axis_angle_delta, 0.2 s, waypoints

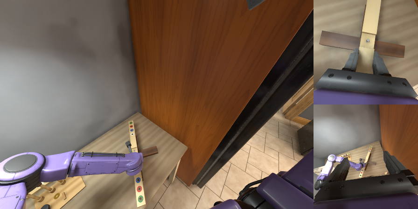R 344 -275 1607, 67 42 -61, 43 -89 -15, 94. L 468 9 887, 54 -2 -84, -3 -100 1, 40. Base. Camera 132 -27 1565, 74 -24 -63, -31 -95 0

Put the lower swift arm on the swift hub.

right position: 0.0 0.0 0.0
left position: 0.0 0.0 -0.3; rotation: -0.01 -1.00 -0.03 0.3; gripper: 0.0
base: 0.0 0.0 0.0
